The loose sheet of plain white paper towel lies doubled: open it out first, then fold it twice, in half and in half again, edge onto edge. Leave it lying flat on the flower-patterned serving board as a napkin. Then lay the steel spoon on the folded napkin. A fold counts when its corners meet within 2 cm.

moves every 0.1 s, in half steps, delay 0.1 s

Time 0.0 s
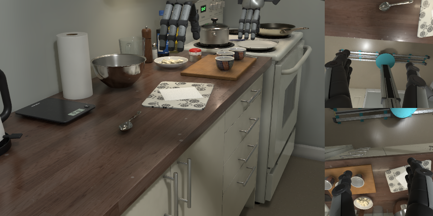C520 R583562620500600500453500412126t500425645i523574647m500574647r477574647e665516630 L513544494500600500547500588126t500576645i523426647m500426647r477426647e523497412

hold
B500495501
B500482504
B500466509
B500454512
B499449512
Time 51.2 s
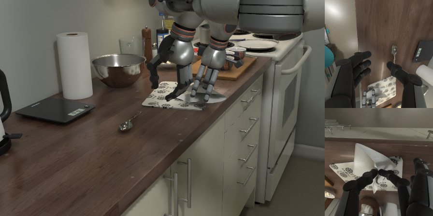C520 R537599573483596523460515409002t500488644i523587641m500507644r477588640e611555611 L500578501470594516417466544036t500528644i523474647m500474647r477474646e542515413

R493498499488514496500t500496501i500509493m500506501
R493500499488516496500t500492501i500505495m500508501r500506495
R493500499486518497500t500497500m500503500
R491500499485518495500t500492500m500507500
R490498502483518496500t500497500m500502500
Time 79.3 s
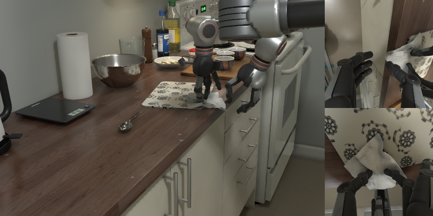C520 R534610576500600500546500589025t500476644i523597634m500519645r477597633e609550611 L560611561462590520420457542031t500525645i523478646m500477646r477477646e544531481

Ri500499501m500501500
Rm500501501r500499500 L500500500t500499500i500501500m500501500r500501500
Rt500500501i500501500r500502498 L497486493497514499500t500496500i500504500m500504500r500504500
Ri500502499m500501501r500503498 L490468482493532494500
Ri500502498r500503498 L473456472491548493500t500496500i500504500m500504500r500504500
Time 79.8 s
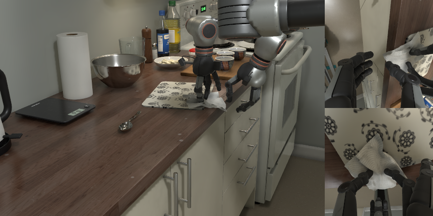C520 R534610577500600500546500589025t500477644i523597634m500520646r477596634e609550611 L560609560464591522423458549027t500523645i523479646m500478646r477479646e543530479

Ri500503498r500503498 L456452468491558493500t500496500i500504500m500504500r500504500
R494502502502508499500i500504497 L440452466492568492500t500496500i500504500m500504500r500504500
R488502507502516499500t500498500i500503498m500502500r500503497 L430454467494574492500t500496500i500504500m500504500r500504500
R479504511500524500500t500497500i500504497m500504500r500504497 L420458469500578494500t500499500i500499500m500500501r500499500
R473504513500530500500t500496500i500503497 L416462470503578497500t500497499i500501500m500501500r500501500
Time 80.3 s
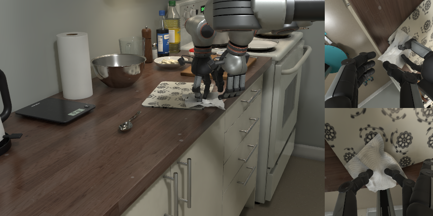C520 R533610578500600501553499585026t500477645i523600632m500521646r477600632e609550611 L546596552486594530463467587016t500518645i523485646m500484646r477484646e537522457

R471502514500534500500m500503500 L413466469508574499500t500498500i500501500m500502500r500502500
R469502515500536500500t500496500m500502500 L412470472511570500500t500498499m500502499r500502500
R469502515500534500500t500497501m500502501 L418476476511560500500t500498500
R469502515502532499500t500497501 L426482479512548502500t500501500i500499500r500499500
R475502513502528499500m500502501 L438492482507530501500t500498500i500501500m500501500r500501500
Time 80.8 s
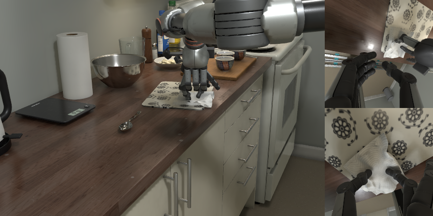C520 R525610581501600500577499564032t500474644i523602629m500524646r477603629e605547605 L524588544510591539519460589013t500516644i523486646m500486646r477485646e537527441

R482502510501522502500t500496501m500504501 L451500486503512501500
R490500506501512502500m500504500 L469504493
R495496504t500496501m500504500 Lt500501501m500500501
R498484501t500494500m500506500 Lt500501501
R500468500t500497500m500502500
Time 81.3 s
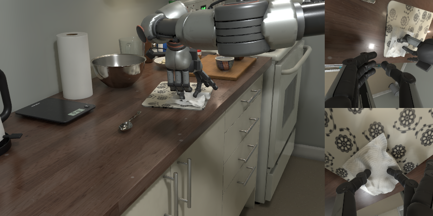C520 R522609583501600500584499553038t500471645i523602629m500527647r477603629e602545601 L515587542513591540527458586011t500515644i523486646m500486647r477486646e537530441

R509450516t500496500m500503500
R521440539t500499500m500501500
R532440560t500496500m500505500
R540450574t500499500m500501500
R540466574t500494500m500506500
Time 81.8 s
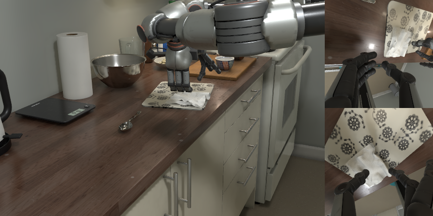C520 R527595593500600500584500554047t500467645i523602629m500532647r477603629e606541611 L515587542513591540527458586012t500516645i523486646m500486647r477486646e537530441

R533480564
R521492539 L499500498
R508498514
hold
hold
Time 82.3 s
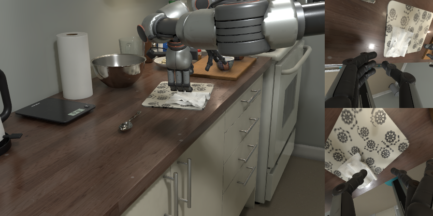C520 R533592604500600500584500554056t500462645i523602629m500536647r477603629e614539622 L515587542513591540527458586012t500516645i523486646m500486647r477486646e537530441

R496502495500514500500t500498500m500501500 L502498504495482493500t500502500i500498501m500498500r500498501
R493504488498530501500t500493500m500507500 L504496509490462487500t500507500i500492501m500493500r500493501
R490508482496540502500t500490500m500510500 L504496514486450482500t500513500i500487500m500487500r500487500e496476528
R490508480494548502500e493516488 L504498516483440479500t500517500i500483500m500483500r500483500
R489510479494554502500 L505500517480432478500t500519500i500482500m500482500r500481500
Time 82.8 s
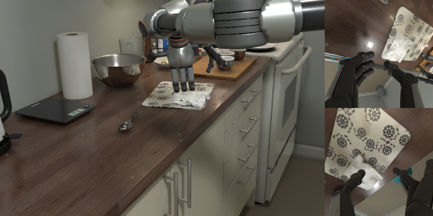C520 R531592601500600498595501532069t500456645i523602629m500543647r477603629e613540620 L515587544511592536496464593028t500523645i523478647m500478647r477478647e537527443

R488514477494558500500 L506504519479424476500t500520500i500481500m500481500r500481500
R487514475494558500500 L506502524480416478500t500520500i500481500m500481500r500481500
R487516475494558500500 L507506523480412478500t500520499i500480499m500481499r500481499
R488516477496556500500 L507506521479408481500t500521499i500480499m500481499r500481499
R489518479495552498500 L507506523479404481500t500521499i500482499m500481499r500482499
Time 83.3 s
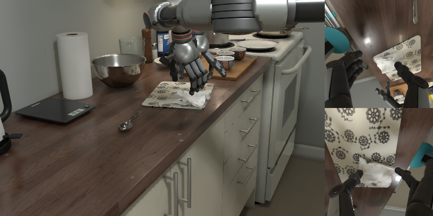C520 R528596595497600493598502478076t500452645i523602629m500546647r477603629e611544617 L517588549508596526426488567082t500550645i523450647m500450647r477450647e537522454

R490518482493542499500 L507508523480402483500t500521500i500483500m500485500r500482500
R493520488496534500500 L507508523481404486500i500485500m500488501r500484500e510478550
R496518491498520501500 L507510523483406490500m500492500
R498518496 L507512523484406492500t500505500m500493500
R501522502 L507512521484410494500
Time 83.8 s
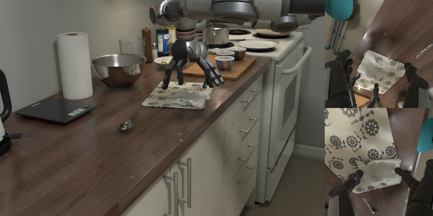C520 R526601591495599491586500450076t500452645i523602629m500546647r477603629e610548614 L519590555504599513402506483126t500573645i523427646m500429647r477426646e539518467

R505530507 L506514519485416495500m500498500
R506530510 L505514517488422498500
R505528511 L504516516489430500500
R503522507 L504514509492440501500
R502516506 L503514507494452500500
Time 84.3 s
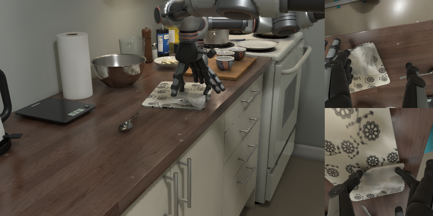C520 R527609593495599491587500450076t500452645i523602629m500546647r477603629e611551614 L520594559501600502439502421126t500575645i523426646m500426647r477426647e543517480

L502512504496474502500
L501512502498492501500
L501508502
hold
hold
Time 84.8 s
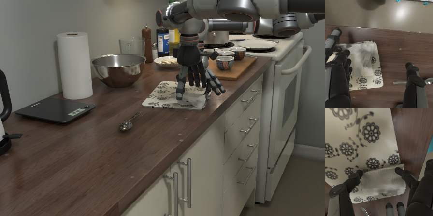C520 R527610593495599491587500450076t500452645i523602629m500546647r477603629e612552614 L520597560500600500453500412126t500575645i523426646m500426647r477426647e544519483

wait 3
L500498500
hold
Rm500499500
hold
R500502500
L500504500
L503518507
R500504500 L504534514500498500500
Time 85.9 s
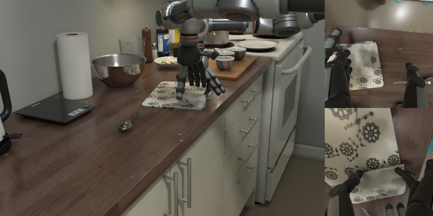C520 R527610593495599491587500450076t500452645i523602629m500546647r477603629e612552614 L520597560500600500453500412126t500575645i523426646m500426647r477426647e544519483

L500538511
L496536502
R500504500 L492530490
L490526482
Rm500500499 L488518477
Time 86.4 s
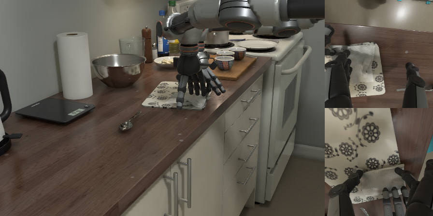C520 R527610593495599491587500450076t500452645i523602629m500546647r477603629e612552614 L520606561500600500454500411126t500575645i523426646m500426647r477426647e545525485

Rt500500499 L485512474
L481506469
Rm500501500 L482502467
Rt500501500m500500501 L481500465
Rm500500501 L482500467
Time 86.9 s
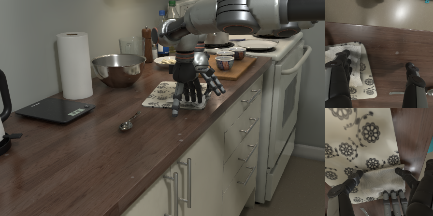C520 R527610593495599491587500450076t500452644i523602629m500546646r477603629e612552614 L516609553500600500454500411126t500575645i523426646m500426647r477426647e543525479

L482500467
L482498467
L481490469
L480480474
Rm500501501 L481468480
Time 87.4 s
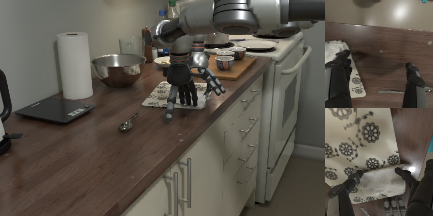C520 R527610593495599491587499450076t500452645i523602629m500546646r477603629e612552614 L511608544500600500454500411126t500575645i523426646m500426647r477426647e540524471

L484462487
Rt500500501 L490474496
hold
hold
L500500500
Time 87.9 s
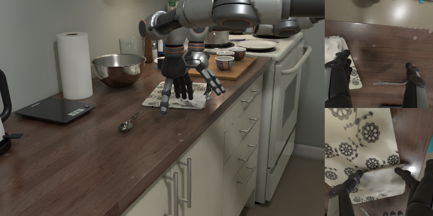C520 R527610593495599491587499450075t500452645i523602629m500546647r477603629e612552614 L508601541500600500454500411126t500575645i523426646m500426647r477426647e539520468

hold
Rt500500499 L500500504
L503498527500494500500
L507496553500488500500
L511494573500484500500
L513492583501482502500
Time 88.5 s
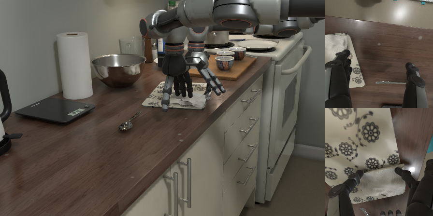C520 R527610593495599491587499450075t500453645i523602629m500546647r477603629e612552614 L508601547500600500458500409126t500575645i523426647m500426647r477426647e541521473

L514494585501480502500
L513498582501482502500
L511512567501488502500
L510524550
L507534532
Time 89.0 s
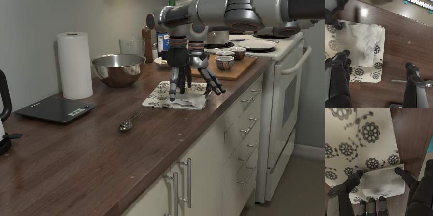C520 R527610593495599491587499450075t500453644i523602629m500546647r477603629e612552614 L512600568499600500472500404126t500575645i523426646m500426647r477426647e551527496

L502534521
L499532509
L497526497
L493514488
L490504480
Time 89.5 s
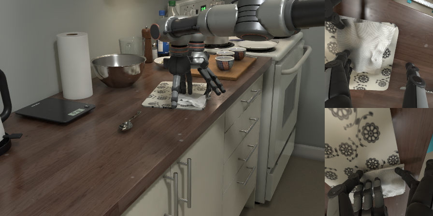C520 R527610593495599491587499450075t500453644i523602629m500546647r477603629e612552614 L513608572499600500473500404126t500575645i523426646m500426647r477426647e558535504

L487500479
Rm500502500 L488500481
L490500482
L490500480
L487500479
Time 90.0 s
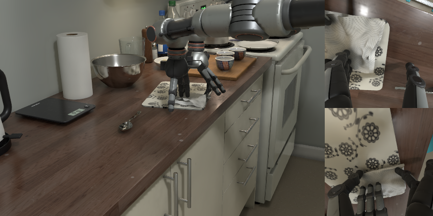C520 R527610593495599491587499450076t500453644i523602629m500546647r477603629e612552614 L510609567499600501473500404126t500575645i523426646m500426647r477426647e553533498

Rm500501500 L487500479
L489500479
L487502475
L484502472
L483500470
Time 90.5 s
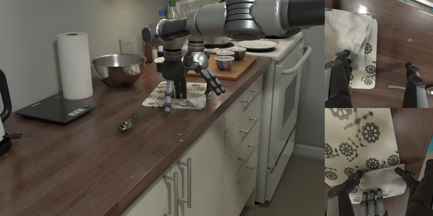C520 R527610593495599491587499450076t500453644i523602629m500546646r477603629e612552614 L507609561499600501473500404126t500575645i523426646m500426647r477426647e549532492

L484500472
Rt500500501 L483500470
L485500469
L485498469
L487486473
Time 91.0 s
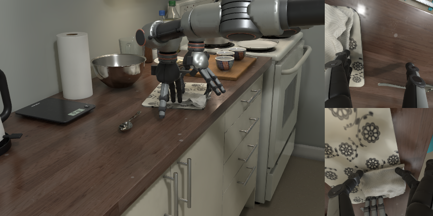C520 R527610593495599491587499450076t500453645i523602629m500546646r477603629e612552614 L502609553499600501473500404126t500575645i523426646m500426647r477426647e545530484

Rt500499500 L491474473499504498500
L494462476499506498500e487464475
Rm500501500 L497460482499504498500e491468478
Rm500500501 L499474487499502498500e494482485
Rm500500501
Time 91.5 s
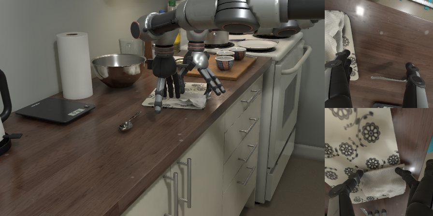C520 R527610593495599491587500450076t500452645i523602629m500546646r477603629e612552614 L500601546499600501470500405126t500575645i523426646m500426647r477426647e542524477

hold
hold
Rm500499500
hold
hold
R500492500 L509494496502514506500t500495500i500506500m500506500r500506500
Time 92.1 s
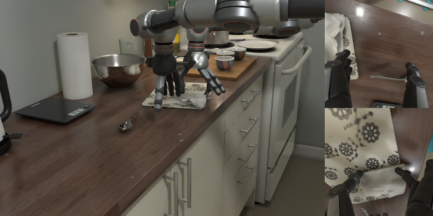C520 R527610593495599491587499450076t500452645i523602629m500546647r477603629e612552614 L500600546500600500469500405126t500575645i523426646m500426647r477426647e542523476

R500480500t500502500m500497500 L522486491505528513500t500489500i500511500m500511500r500511500
R498466496m500496500 L536480487508538518500t500489500i500512500m500511500r500512500
R497460493500496500500t500503500i500496504m500495500r500497502 L547480487507544523500t500491499i500511499m500510499r500511499
R497470493503478501500t500503500i500494505m500495500r500496504 L554482488505550528500t500493499i500511500m500510499r500511500
R497484497503458501500t500503500i500501499r500501499 L560484492504554531500t500494500i500512500m500510500r500512500
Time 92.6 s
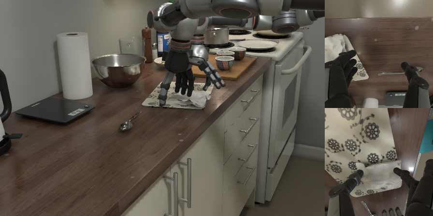C520 R527603592495599491588500453070t500454645i523601630m500542647r477601631e611549615 L509596543485599508442497419105t500563645i523441647m500440647r477441647e539514464

R495488498504442500500t500508500m500495500 L564488497501556532500t500494500i500512500m500512500r500512500
R493488494505428502500t500510500m500495500 L569492499496558536500t500493500i500512500m500512500r500512500
R493490488505418502500t500504500m500495500 L572494502494558542500t500492500i500512500m500511500r500512500e514446518
R492490486504412500500t500505500m500495500 L574498506490558543500t500491499i500512500m500512500r500512500e519444535
R489490485504410500500t500502500m500497500 L573502508485556543500t500490499i500512500m500512500r500512500
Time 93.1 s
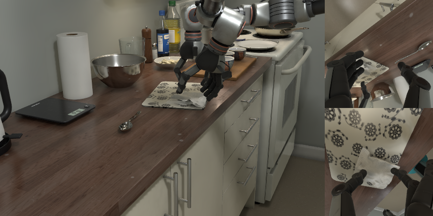C520 R525600590499600494599502515056t500462645i523603629m500536647r477603629e608544612 L526593543458588522414469460080t500555645i523458647m500456647r477458647e540500460

R489496483503412501500t500504499i500496504m500495499r500496504 L573506513484552544500t500490500i500512500m500512500r500512500
R487498484502416499500t500501500i500500501m500499500r500499500 L568510517482546545500t500489500i500510500m500512500r500511500
R487500484502422499500t500504499i500498502m500494499r500498502 L564512519482542545500t500489500i500505500m500505500r500505500
R489504485502434499500t500501500i500501499m500501500r500502498 L561516522481538543500t500489500i500504500m500505500r500504500e543500601
R493506488500448500500 L555518522481532538500t500488500m500503500e550506603
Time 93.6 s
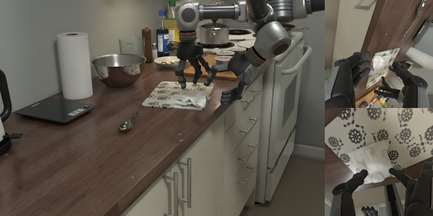C520 R522599586504600497560500580048t500465645i523601631m500531646r477601630e602540604 L544595547438571533427432507052t500541645i523472647m500471647r477472647e547493479

R494510492500470500500i500502498 L548520526483526533500t500488500e543520588
R497510497r500502498 L537524526486520528500t500497499i500503499m500503499r500503499e530538566
L527524523492510516500t500498500i500501500m500501500r500501500e512546538
Ri500503497 L519520520t500499500e501538517
R499500498 L510510513t500496499i500501500m500501500r500501500e501518508
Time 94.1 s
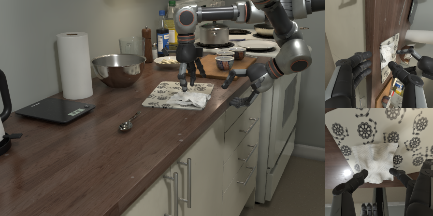C520 R521601585505600498544500590050t500465645i523600631m500533646r477600631e600539601 L555601554428559537448419527039t500531645i523475646m500474646r477475646e556500499

Lt500498500i500499500m500499500r500499500
Rr500503497 L500500500t500498500i500501500m500501500r500501500
Lt500498500i500499500m500499500r500499500
hold
Lt500499500
R499510498
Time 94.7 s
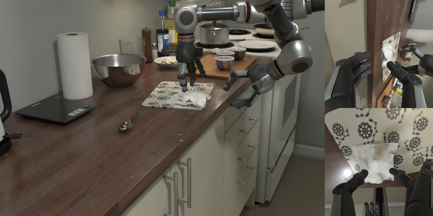C520 R521601584504600498544500590050t500465645i523601631m500533646r477600631e601539601 L555602555428559537448419527036t500528645i523474646m500474647r477474646e556503500

R498528496
R498536496t500498500m500503500
R497530499
R497524499
R500522500
